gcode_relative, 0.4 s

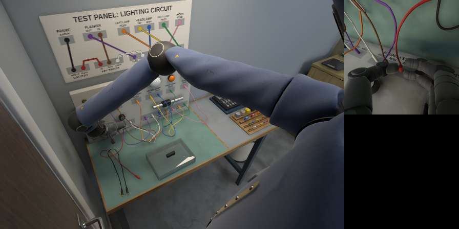R 907 5 69, 45 -50 -74, 29 87 -41, 11, tips 0 -18 158, 15 16 160, -15 15 159. Base. Camera 110 247 912, 57 -47 -68, -62 -79 3

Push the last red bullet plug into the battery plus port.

G91 G1 X-1.4 Y1.2 Z2.5 A0.0 B0.0 C0.0 S15.0
M100 (thumb) 0.0 1.7 -0.3
M100 (index) 0.0 -3.0 0.0
M100 (base) -0.3 0.0 0.0
